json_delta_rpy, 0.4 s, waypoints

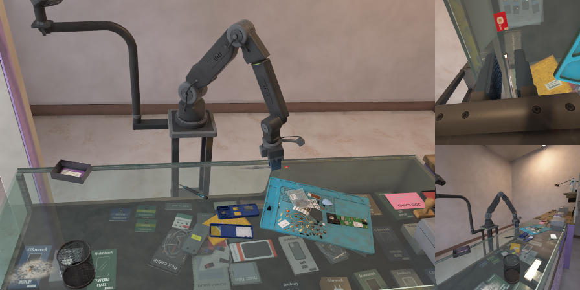R 251 292 868, 0 24 -97, 100 1 0, 20. Camera 1301 -142 1737, -80 16 -59, 14 99 7

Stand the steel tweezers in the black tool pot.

{"arm": {"position": {"x": 0.1, "y": 0.0, "z": 0.3}, "rotation": {"roll": 0.2, "pitch": 0.1, "yaw": -0.6}, "grip": 0.00}}
